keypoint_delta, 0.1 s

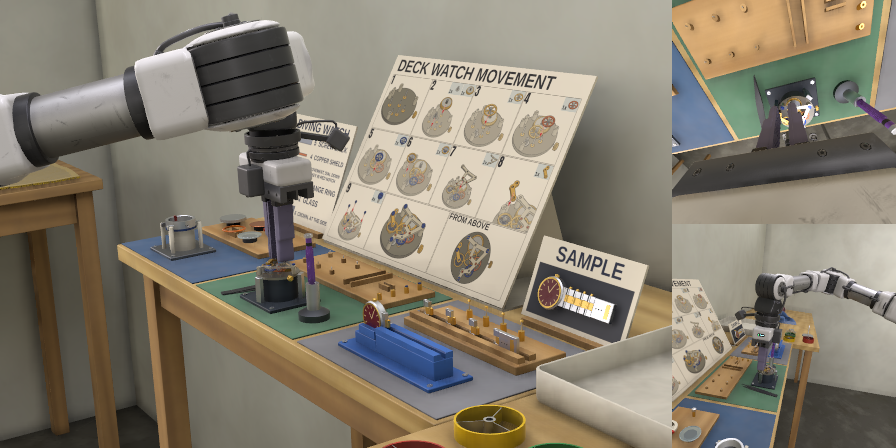R -89 378 1366, 1 100 0, 50 -1 -86, 12. Base. Camera 1281, -1 25 97, 100 5 0

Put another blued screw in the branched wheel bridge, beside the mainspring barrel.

R500498500498500504502500496 B500500500
